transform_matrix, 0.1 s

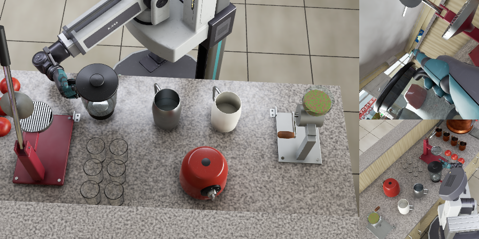R 492 162 1035, -62 76 20, 79 61 9, 0, tips 65 95 80, 21 34 69, 5 27 58, -11 25 52, -27 33 63. Camera 903 1033 2501, -34 -33 -88, -73 68 3
matrix: 0.056 0.786 -0.616 0.492 -0.208 0.613 0.762 0.162 0.976 0.085 0.198 1.035; gripper: 0.000; thumb: 0.065 0.095 0.080; index: 0.021 0.034 0.069; middle: 0.005 0.027 0.058; ring: -0.011 0.025 0.052; little: -0.027 0.033 0.063

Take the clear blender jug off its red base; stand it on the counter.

matrix: 0.059 0.785 -0.616 0.491 -0.211 0.613 0.761 0.162 0.976 0.085 0.202 1.031; thumb: 0.064 0.095 0.080; index: 0.022 0.034 0.064; middle: 0.005 0.029 0.055; ring: -0.011 0.026 0.049; little: -0.027 0.034 0.062
